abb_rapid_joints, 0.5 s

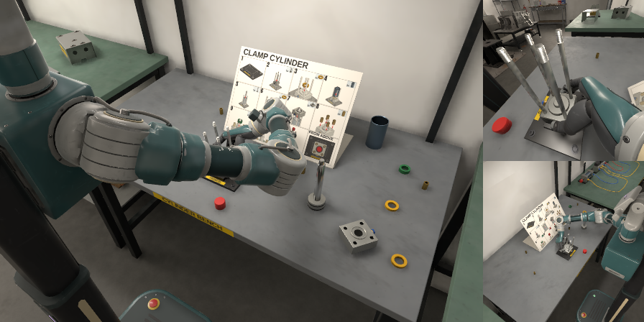R joints 54 34 -69 68 114 -89 -50, 445 -84 39, -64 2 -77, 2 100 1, 63, tips 15 8 125, 25 86 125, 7 86 125, -10 43 56, -22 42 51. Torso joints 721. Base. Camera -184 -584 771, 61 42 -67, 53 -85 -6
MoveAbsJ [53.6,33.7,-68.8,67.9,114.5,-88.7,-50.0], vmax, fine, tool0;
g_MoveTo 62.8;
Set_thumb [15.4,8.5,124.6];
Set_index [24.6,86.1,125.4];
Set_middle [7.2,86.4,125.1];
Set_ring [-9.9,43.2,56.0];
Set_little [-22.0,41.8,51.1];
Set_torso [720.5];
Set_base [0.0,0.0,0.0];

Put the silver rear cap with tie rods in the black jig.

MoveAbsJ [54.3,30.9,-69.0,62.2,116.7,-93.3,-49.0], vmax, fine, tool0;
g_MoveTo 48.2;
Set_thumb [19.1,46.0,116.5];
Set_index [23.0,66.1,123.4];
Set_middle [5.8,67.3,122.0];
Set_ring [-10.0,43.4,55.6];
Set_little [-21.7,41.8,51.2];
Set_base [0.0,-0.1,0.0];
